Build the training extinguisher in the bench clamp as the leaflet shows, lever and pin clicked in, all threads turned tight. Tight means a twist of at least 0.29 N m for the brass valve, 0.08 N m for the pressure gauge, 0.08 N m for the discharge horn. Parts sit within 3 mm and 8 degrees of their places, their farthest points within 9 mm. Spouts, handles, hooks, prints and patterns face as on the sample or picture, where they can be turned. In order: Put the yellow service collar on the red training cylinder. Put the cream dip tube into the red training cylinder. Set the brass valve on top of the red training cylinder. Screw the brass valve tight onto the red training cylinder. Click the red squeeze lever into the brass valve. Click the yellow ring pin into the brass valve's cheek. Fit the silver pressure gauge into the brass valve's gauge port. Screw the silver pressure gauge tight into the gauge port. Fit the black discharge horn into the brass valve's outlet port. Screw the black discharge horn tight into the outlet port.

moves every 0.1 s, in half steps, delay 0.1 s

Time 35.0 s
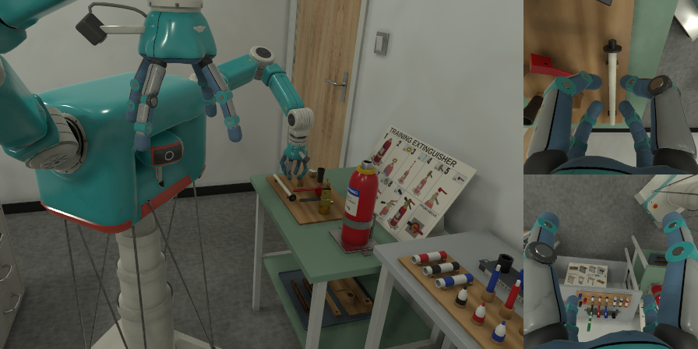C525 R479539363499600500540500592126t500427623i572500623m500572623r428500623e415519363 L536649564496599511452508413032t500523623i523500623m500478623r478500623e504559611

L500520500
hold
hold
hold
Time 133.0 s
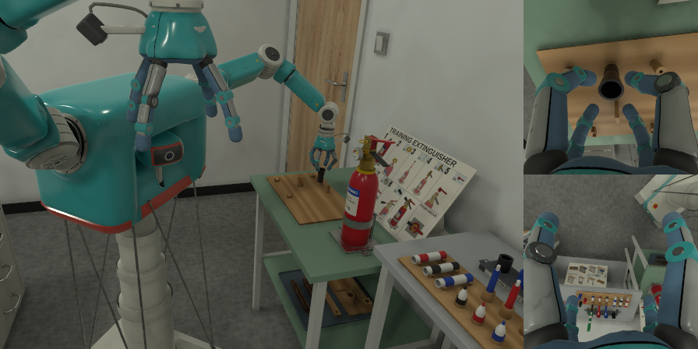C525 R479539363499600500540500592126t500427623i572500623m500572623r428500623e415519363 L568652596499600500582501443045t500529623i529500623m500471623r470500623e510556605

L498518500
L500508500
hold
hold
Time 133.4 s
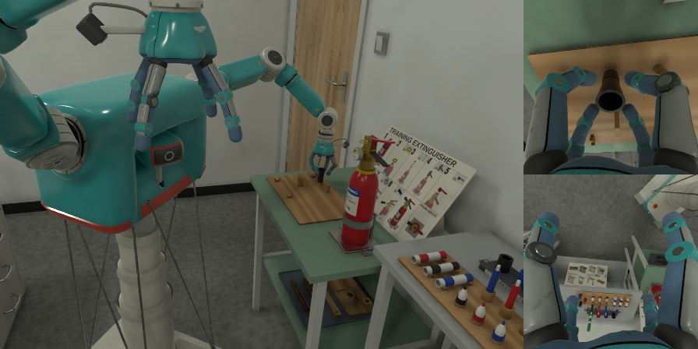C525 R479539363499600500540500592126t500427623i572500623m500572623r428500623e415519363 L568655595499600500582501443045t500529623i529500623m500471623r470500623e511558604

hold
Lt500496500i496500500m500505500r505500500
hold
Lt500496500m500505500r505500500
Lt500496500i496500500m500505500r505500500
Lt500496500i496500500m500505500r505500500
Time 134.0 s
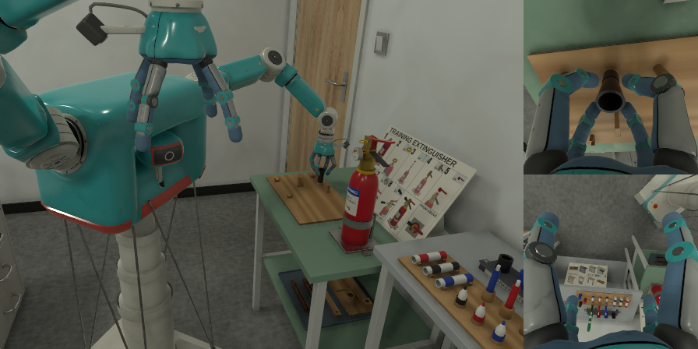C525 R479539363499600500540500592126t500427623i572500623m500572623r428500623e415519363 L568655595499600500582501443035t500524623i525500623m500476623r475500623e511558604

Lt500496500m500505500r505500500
Lt500496500i496500500m500505500r506500500
Lt500496500i496500500m500505500r506500500
Lt500496500i496500500m500505500r506500500
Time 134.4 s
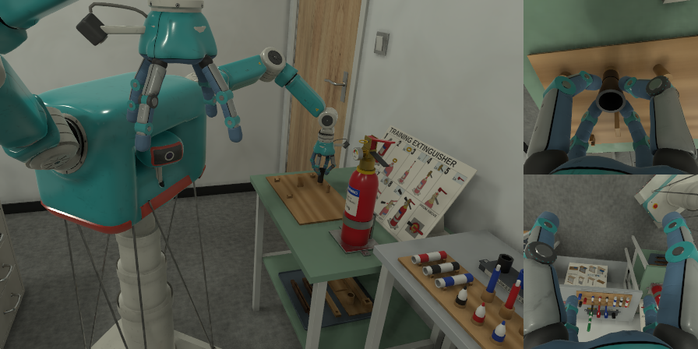C525 R479539363499600500540500592126t500427623i572500623m500572623r428500623e415519363 L568655595499600500582501443026t500520623i521500623m500481623r481500624e511558604

L498494502t500501500i496500500m500501499r501500499
L498482502t500499500i499500500m500503499r503500499
L498466498498500500500t500493497i492500496m500510495r511500495
L500448492494498500500t500488495i485500493m500517492r518500491
